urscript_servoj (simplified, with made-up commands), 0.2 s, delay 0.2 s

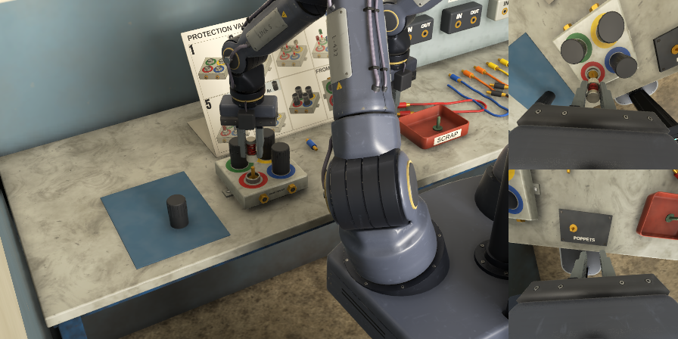R joints -30 31 -14 113 -17 44 21, 403 -106 153, 0 1 -100, 16 -99 -1, 24. L joints -41 54 -55 97 28 49 125, 489 175 117, 0 0 -100, -59 -81 0, 23. Torso joints 526. Base. Camera -525 679 860, 73 -37 -57, -48 -88 -5
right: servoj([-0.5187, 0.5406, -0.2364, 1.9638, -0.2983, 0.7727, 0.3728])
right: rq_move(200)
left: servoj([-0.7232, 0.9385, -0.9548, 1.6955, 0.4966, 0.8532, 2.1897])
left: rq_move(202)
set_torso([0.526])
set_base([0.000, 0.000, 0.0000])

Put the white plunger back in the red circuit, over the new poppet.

right: servoj([-0.5037, 0.5201, -0.2480, 1.9821, -0.3074, 0.7777, 0.3599])
left: servoj([-0.7047, 0.9534, -0.9366, 1.7007, 0.5099, 0.8263, 2.1788])
left: rq_move(254)
set_base([0.000, 0.000, -0.0001])
